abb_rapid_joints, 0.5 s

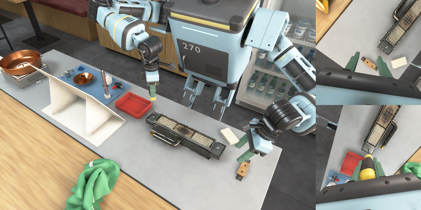R joints 130 25 -106 115 101 -76 134, 406 -71 201, -1 1 -100, 75 67 0, 29. L joints 50 61 -19 112 -99 91 -31, 458 344 152, 16 -34 -93, -90 -44 1, 51. Torso joints 439. Base. Camera 1006 387 802, -60 -43 -67, -57 82 -1
T_ROB_R: MoveAbsJ [129.8,25.5,-105.9,114.7,101.0,-75.8,133.9], vmax, fine, tool0;
T_ROB_R: g_MoveTo 29.0;
T_ROB_L: MoveAbsJ [49.7,60.7,-18.6,112.0,-98.6,90.9,-31.5], vmax, fine, tool0;
T_ROB_L: g_MoveTo 50.5;
Set_torso [438.9];
Set_base [0.0,0.0,0.0];

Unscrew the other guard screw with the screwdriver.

T_ROB_R: MoveAbsJ [129.2,25.4,-106.8,114.5,100.3,-74.8,139.9], vmax, fine, tool0;
T_ROB_R: g_MoveTo 0.3;
T_ROB_L: MoveAbsJ [49.8,60.6,-18.7,111.9,-98.7,90.9,-31.5], vmax, fine, tool0;
